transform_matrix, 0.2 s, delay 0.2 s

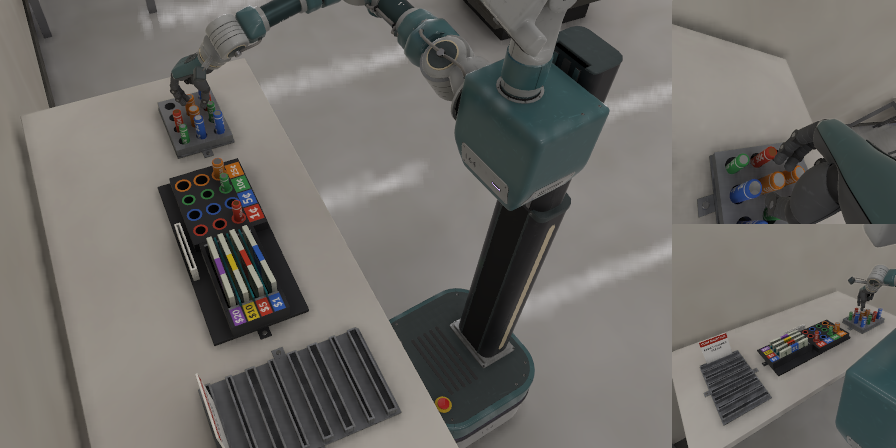R 452 -589 123, 0 0 -100, 64 -76 0, 32, tips 15 23 124, 24 70 125, 6 71 126, -10 39 65, -21 39 59. Base. Camera 784 588 1179, -32 -52 -79, -86 51 1
matrix: 0.765 0.644 -0.001 0.452 0.644 -0.765 0.001 -0.589 0.000 -0.002 -1.000 0.123; gripper: 0.032; thumb: 0.015 0.023 0.124; index: 0.024 0.070 0.125; middle: 0.006 0.071 0.126; ring: -0.010 0.039 0.065; little: -0.021 0.039 0.059
base: 0.000 0.000 0.000

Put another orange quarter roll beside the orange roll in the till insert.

matrix: 0.766 0.643 0.002 0.442 0.643 -0.766 -0.003 -0.658 -0.001 0.004 -1.000 0.099; thumb: 0.015 0.024 0.124; ring: -0.010 0.041 0.066; little: -0.021 0.039 0.060
